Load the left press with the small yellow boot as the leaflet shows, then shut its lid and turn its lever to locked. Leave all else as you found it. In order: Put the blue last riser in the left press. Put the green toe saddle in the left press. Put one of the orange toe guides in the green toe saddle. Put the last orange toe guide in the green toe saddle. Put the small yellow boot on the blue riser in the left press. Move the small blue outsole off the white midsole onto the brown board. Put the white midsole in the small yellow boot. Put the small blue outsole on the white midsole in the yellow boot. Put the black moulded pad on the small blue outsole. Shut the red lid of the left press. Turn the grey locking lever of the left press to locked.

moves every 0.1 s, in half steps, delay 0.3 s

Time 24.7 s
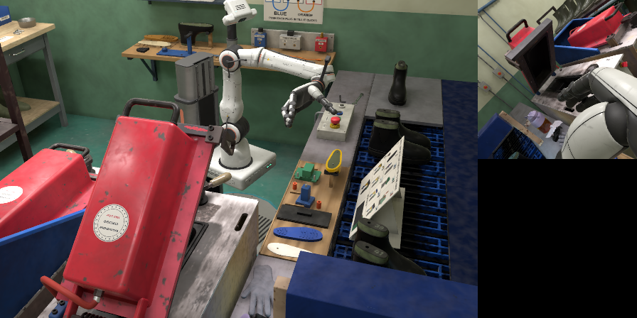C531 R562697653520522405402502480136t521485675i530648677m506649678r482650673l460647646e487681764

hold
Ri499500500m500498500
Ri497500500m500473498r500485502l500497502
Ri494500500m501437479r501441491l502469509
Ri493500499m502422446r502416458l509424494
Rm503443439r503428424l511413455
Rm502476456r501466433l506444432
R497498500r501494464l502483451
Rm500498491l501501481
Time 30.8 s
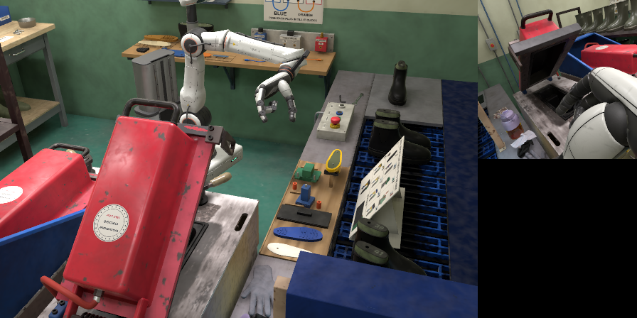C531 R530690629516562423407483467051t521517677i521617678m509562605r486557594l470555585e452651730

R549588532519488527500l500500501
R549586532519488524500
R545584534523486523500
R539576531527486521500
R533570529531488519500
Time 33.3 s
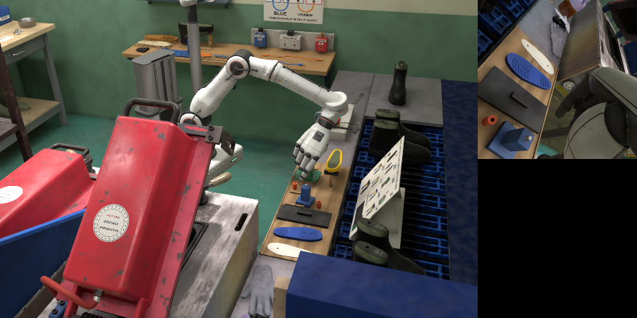C531 R560765661473595515453500412044t522521677i522612678m509562606r486557594l470555585e496670715

R497496500
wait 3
R497506500t500507500i500494500
R497514500
R500528500i500494500
R503542500t500505500i500493500
R502558501t500504500i500493500
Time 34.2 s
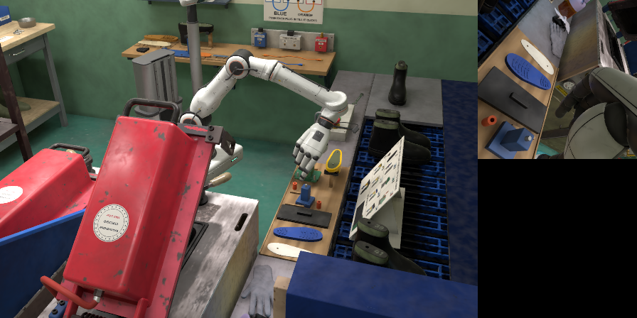C531 R560766661473595515453500412043t522522677i522611679m509562606r486557594l470555585e496670715

R500564500t500504500i500493500
R500558500t500505500i500493500
R497548500t500505500i500493500
R497532500t500505500i500493500
R497518500t500505500i500493500
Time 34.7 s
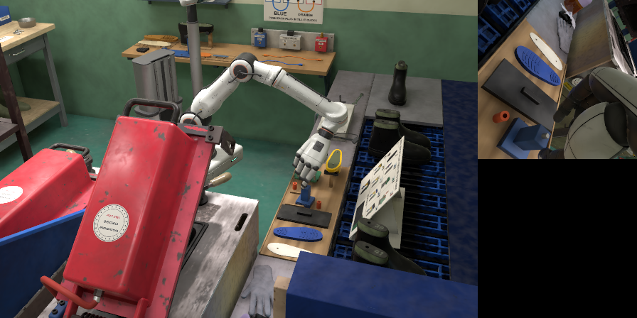C531 R561777661472595515453500412030t522530677i522601679m509562606r486557594l470555585e500673714

R497508500t500505500i500493500
Rt500505500i500492500
R498498499t500505500i500497499
Rt500507498i501491497m500500499r500500499l501500499
Rt501514496i502485495m500499495r500500496l501500496
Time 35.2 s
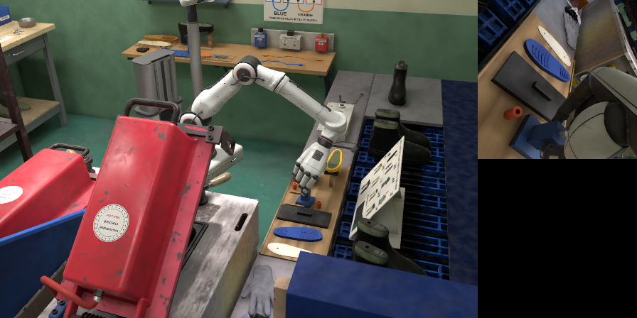C531 R561787661473595515453500412017t522538677i522590679m509562606r486557594l470555585e503676713

Rt502519494i503479493
Rm500500495r500500496l501501496
Rt501520495m500500495r500500496l501501496
Rr500500496
Rm500500496r500501496l500501497
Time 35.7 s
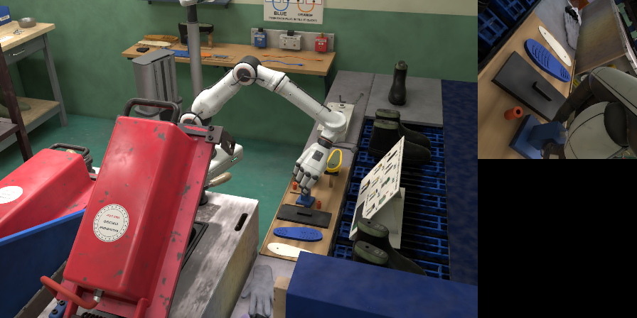C531 R561787661473595515453500412013t522540677i522587678m509561602r486557590l470556581e503676713

Rm500500496r500501496l500501497
hold
Rm500500496r500501496l500501497
Rm500500496l500501497
hold
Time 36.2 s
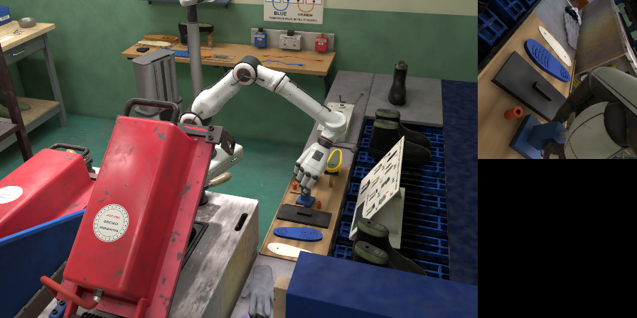C531 R561787661473595515453500412013t522540677i522587678m509562595r486558584l470558576e503676713

Rm500501497r499502498l500501499
R499490502
R499482502
R498468499m500501499r500502499
R495452496
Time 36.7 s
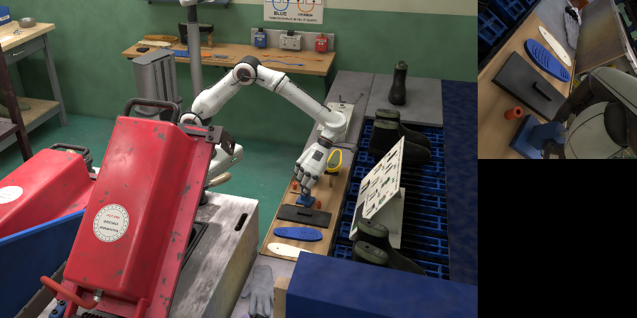C531 R561787661473595515453500412014t522540677i522587678m509563590r486559580l469559573e503676713

R486436485497498503500
R469430468494494510500
R456432451493492515500
R449434443491492516500
R445434439490492518500
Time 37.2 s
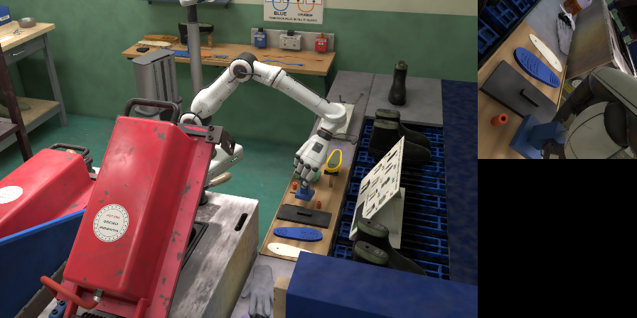C531 R560777660472595514453499412014t522540677i522587678m509564589r486561580l469559572e499672714

R445434441488492516500
R443434437488494514500
R443434437489496512500
R442436439491496513500
R442438439489496512500
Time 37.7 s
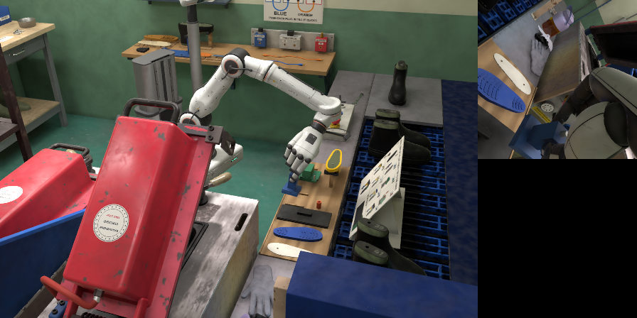C531 R545758642458591502462484409014t522540677i522587678m509564589r486561580l469559572e491667712

R440438437489496512500
R440440435491496511500
R437442435492496509500
R436446434492498506500
R433450434492498506500
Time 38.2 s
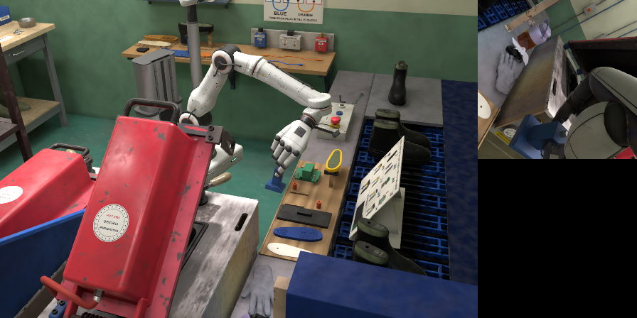C531 R529741624450586493467474409014t522540677i522587678m509564589r486561580l469559572e483663711

R432454432495498506500
R429460433496498505500
R426464430
R423470430497498503500
R420476430499498502500
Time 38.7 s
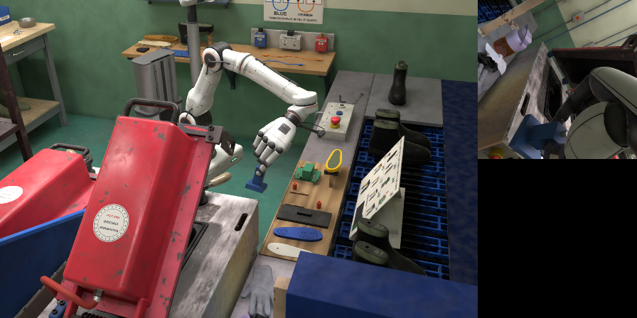C531 R512727605445583489471468410014t522540677i522587678m509564589r486561580l469559572e474659709

R417482433501498498500
R415486436503498497500
R412492437502498494500
R412498439502498494500
R410504442504498493500
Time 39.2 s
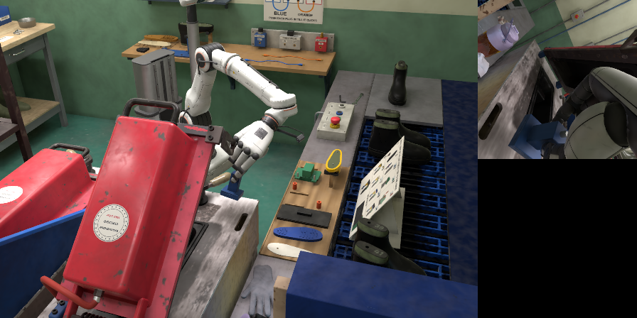C531 R490722586445583490471470409014t522540677i522587678m509564589r486561580l469559572e467658705

R407508443504498490500
R407510445503498487500
R404512448503498487500
R406514453502498486500
R408516454502498486500
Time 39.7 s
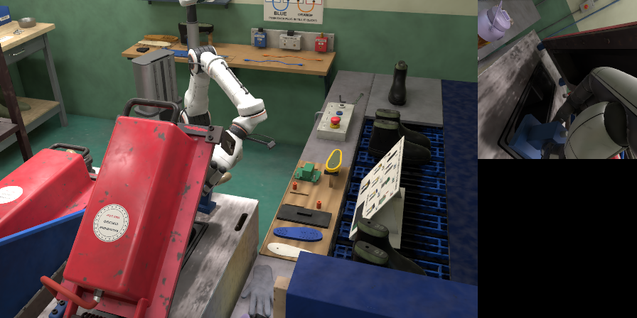C531 R466723570452587495470478407014t522540677i522587678m509564589r486561580l469559572e460658700

R416516459501498487500
R431512466499498489500
R453508478498498490500
R471504488
R485500492497500497500
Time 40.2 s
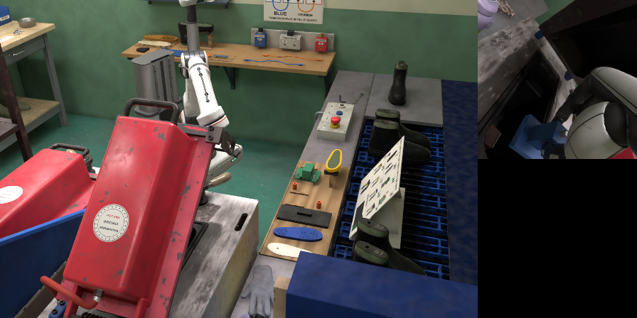C531 R443728557463593499469486406014t521540677i522587678m509564589r486561580l469559572e453660693

hold
R499496502497500500500
hold
hold
R503502500500500500500
